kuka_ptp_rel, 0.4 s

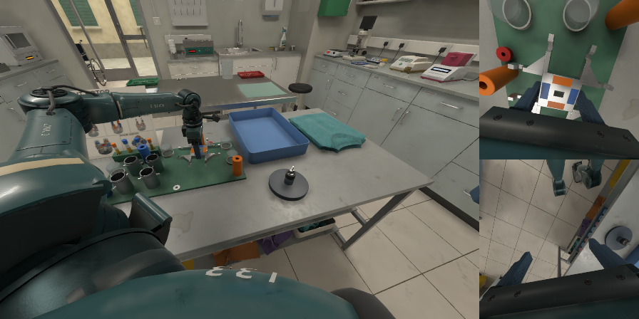R joints 136 46 -106 109 -55 97 -119, 371 -190 332, 0 0 -100, 0 100 0, 110. L joints 106 76 -116 89 -87 79 -37, 434 489 86, 0 1 -100, -75 -66 -1, 68. Torso joints 316. Base. Head 35 41. Camera 99 49 492, 62 43 -66, 57 -82 0

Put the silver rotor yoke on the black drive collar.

R: PTP_REL {A1 0.05, A2 -0.03, A3 0.03, A4 -0.06, A5 0.06, A6 0.06, A7 0.00}
L: PTP_REL {A1 5.95, A2 -5.49, A3 1.31, A4 4.03, A5 3.20, A6 6.03, A7 -7.31}
L: GRIP(57.7)
